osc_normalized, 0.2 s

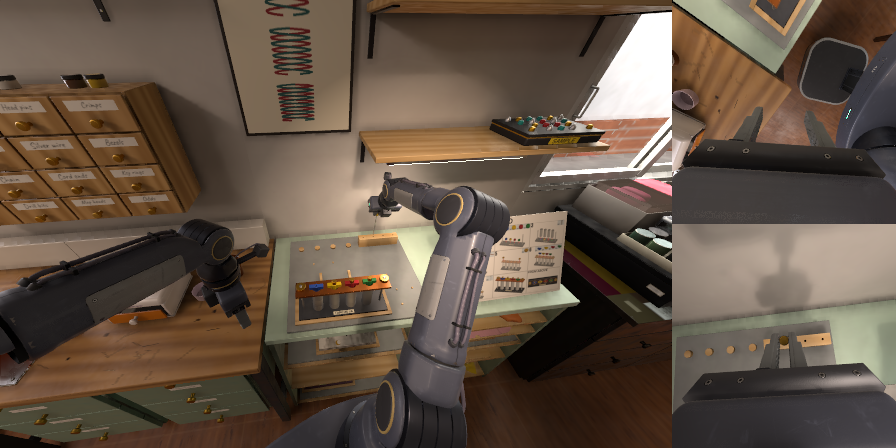R 609 -541 198, 54 -20 -81, -39 -92 -3, 12. L 403 18 244, 0 1 -100, -99 -14 0, 60. Base. Camera 48 -43 738, 68 -37 -63, -48 -88 0

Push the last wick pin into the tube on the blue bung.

[-0.102, 0.209, 0.160, 0.000, 0.000, 0.000, 0.84, 0.000, 0.000, 0.000, 0.000, 0.000, 0.000, -0.09, 0.000, 0.000, 0.000]
